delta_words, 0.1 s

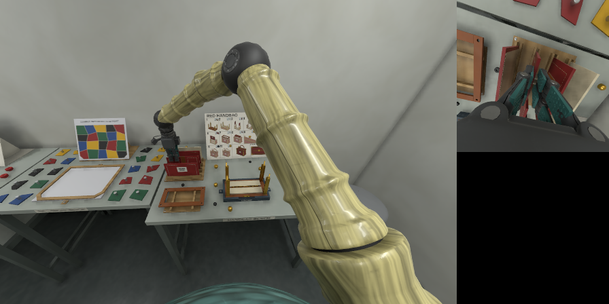R -301 529 663, -1 100 2, -5 -2 100, 10. Base. Camera 648, 0 60 80, 100 0 0

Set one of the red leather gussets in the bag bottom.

R left 1 up 28 near 1 cw 1 close 10 B500500500
